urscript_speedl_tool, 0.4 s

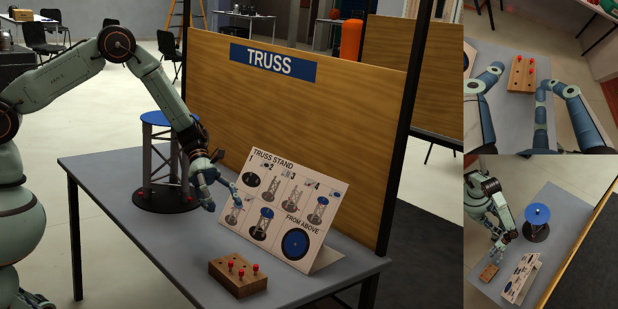R -16 581 1225, 31 53 -79, -95 10 -31, 44, tips 0 -72 147, 8 4 147, -7 4 147. Base. Camera 1484, 2 33 94, 100 -6 0

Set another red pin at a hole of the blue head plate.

speedl(in_tool([-0.059, -0.002, 0.179, 0.11, 0.07, -0.29]), a=5)
rq_move(178)
set_thumb([0.000, 0.000, 0.000])
set_index([0.000, 0.000, 0.000])
set_middle([0.000, 0.000, 0.000])
set_base([0.000, 0.000, 0.000])
